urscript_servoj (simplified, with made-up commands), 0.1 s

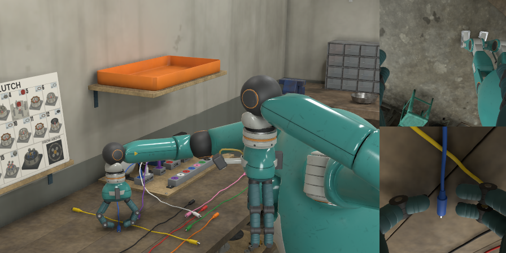R joints 69 48 -40 70 -106 92 16, 573 -258 6, -5 15 -99, -98 -21 2, 27, tips 0 -23 129, 12 22 130, -12 21 130. L joints 113 126 -59 134 -50 107 -48, 233 371 325, 0 0 -100, 0 -100 0, 126, tips 0 75 145, 12 -74 147, -12 -74 147. Torso joints 444. Base. Camera 362 1279 752, -1 -96 -26, -100 1 0
right: servoj([1.2029, 0.8428, -0.7050, 1.2196, -1.8518, 1.6129, 0.2809])
right: rq_move(200)
right: set_thumb([0.000, -0.023, 0.129])
right: set_index([0.012, 0.022, 0.130])
right: set_middle([-0.012, 0.021, 0.130])
left: servoj([1.9806, 2.1937, -1.0369, 2.3396, -0.8739, 1.8657, -0.8438])
left: rq_move(0)
left: set_thumb([0.000, 0.075, 0.145])
left: set_index([0.012, -0.074, 0.147])
left: set_middle([-0.012, -0.074, 0.147])
set_torso([0.444])
set_base([0.000, 0.000, 0.0000])

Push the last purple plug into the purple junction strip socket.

right: servoj([1.2208, 0.8588, -0.6973, 1.2407, -1.8356, 1.6414, 0.2958])
right: set_thumb([0.000, -0.023, 0.130])
right: set_index([0.012, 0.022, 0.131])
right: set_middle([-0.012, 0.022, 0.130])
set_base([0.000, 0.000, -0.0001])
